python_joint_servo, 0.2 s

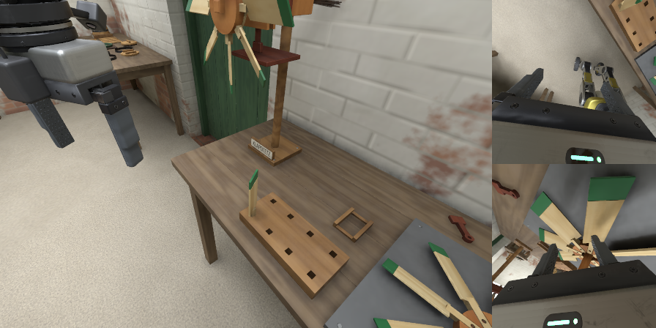R joints 89 81 -122 72 -34 57 22, 413 -471 90, 28 54 -79, -77 -36 -52, 64. L joints 5 119 23 127 -50 92 -137, 277 294 376, 0 0 -100, 0 -100 0, 110. Torso joints 455. Base. Camera 120 29 539, 73 26 -63, 34 -94 0
right.servo_j([1.561, 1.413, -2.125, 1.256, -0.597, 0.997, 0.391])
right.gripper.move(0.064)
left.servo_j([0.080, 2.085, 0.400, 2.220, -0.877, 1.602, -2.395])
left.gripper.move(0.110)
torso.move(0.455)
base.move(0.000, 0.000, 0.000)

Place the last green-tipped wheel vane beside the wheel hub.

right.servo_j([1.560, 1.368, -2.081, 1.371, -0.652, 0.919, 0.325])
left.servo_j([0.081, 2.085, 0.400, 2.221, -0.877, 1.602, -2.395])
